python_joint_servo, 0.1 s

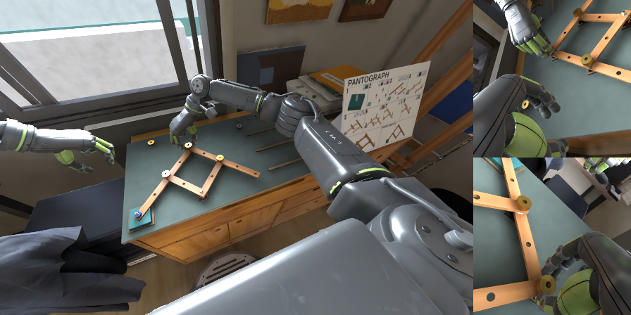R joints 81 17 -80 60 110 -70 -58, 553 -5 59, 0 0 -100, -10 99 0, 23, tips 15 26 125, 24 62 126, 6 65 126, -10 40 66, -21 39 59. L joints 94 62 -89 95 116 -65 -42, 488 244 133, 0 0 -100, -34 94 0, 36, tips 14 -22 124, 23 -73 126, 6 -72 125, -10 -40 66, -21 -39 60. Torso joints 357. Base. Head -21 51. Camera 94 -26 500, 58 -23 -78, -36 -93 0
right.servo_j([1.417, 0.293, -1.405, 1.054, 1.915, -1.226, -1.018])
right.gripper.move(0.023)
right.move_thumb(0.015, 0.026, 0.125)
right.move_index(0.024, 0.062, 0.126)
right.move_middle(0.006, 0.065, 0.126)
right.move_ring(-0.010, 0.040, 0.066)
right.move_little(-0.021, 0.039, 0.059)
left.servo_j([1.643, 1.078, -1.559, 1.653, 2.023, -1.130, -0.725])
left.gripper.move(0.036)
left.move_thumb(0.014, -0.022, 0.124)
left.move_index(0.023, -0.073, 0.126)
left.move_middle(0.006, -0.072, 0.125)
left.move_ring(-0.010, -0.040, 0.066)
left.move_little(-0.021, -0.039, 0.060)
torso.move(0.357)
base.move(0.000, 0.000, 0.000)
head.move(-0.372, 0.890)

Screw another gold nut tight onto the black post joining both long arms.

right.servo_j([1.417, 0.328, -1.417, 1.125, 1.875, -1.158, -0.887])
right.gripper.move(0.005)
right.move_thumb(0.016, 0.039, 0.122)
right.move_index(0.023, 0.058, 0.124)
right.move_middle(0.006, 0.057, 0.124)
right.move_ring(-0.010, 0.040, 0.064)
right.move_little(-0.021, 0.039, 0.057)
left.servo_j([1.643, 1.078, -1.559, 1.653, 2.022, -1.130, -0.724])
left.move_thumb(0.015, -0.022, 0.124)
head.move(-0.370, 0.891)
